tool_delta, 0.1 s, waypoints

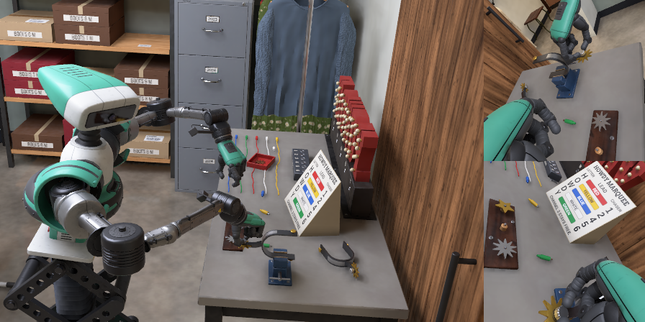R 54 922 1406, 4 100 5, 62 -6 78, 3, tips 16 33 106, 19 59 108, 7 44 64, -10 41 57, -21 41 52. L -4 856 1658, -1 100 0, -59 -1 81, 34, tips 15 -13 109, 15 -81 110, 6 -43 74, -10 -40 66, -21 -39 60. Base. Camera 1033, 2 42 91, 100 -5 0

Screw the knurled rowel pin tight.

R502497502500496562497t502508496i501491495m500501499r499501499l500502499 L501500500500500501501t499500500i500500500m500500500r500499499l501500499 B500499500
